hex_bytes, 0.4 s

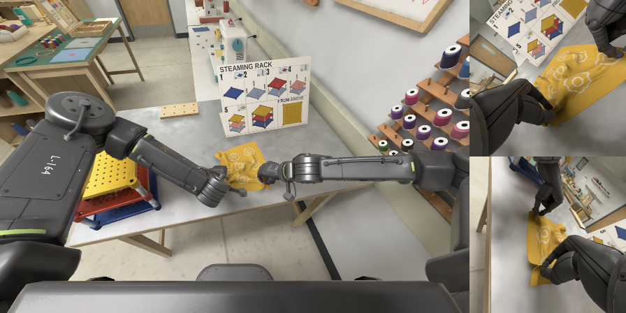R 109 541 301, 0 100 8, -82 -5 57, 0, tips 11 34 103, 14 45 104, 6 38 53, -8 36 47, -18 35 43. L -43 541 300, 0 100 9, 1 9 -100, 0, tips 12 -34 105, 14 -45 106, 5 -38 53, -8 -36 47, -18 -35 43. Base. Head 0 52. Camera 564, 0 79 61, 100 0 0

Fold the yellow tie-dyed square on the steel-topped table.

8187F780F800800800FFF8008008008008008008008008008008008008008008007F7819818800800800FFF800800800800800800800800800800800800800800800800800800800800
